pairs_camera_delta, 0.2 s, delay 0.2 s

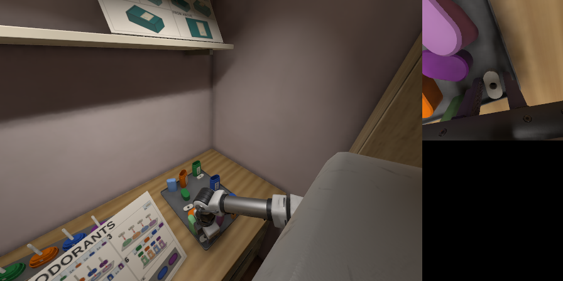R -19 389 577, 0 86 51, 56 42 -71, 33. Base. Head -42 31. Camera 650, 0 -86 -51

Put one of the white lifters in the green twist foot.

position x=+0 y=+0 z=+0 grip=-14 | base forward=+0 left=+0 turn_left=+0.0
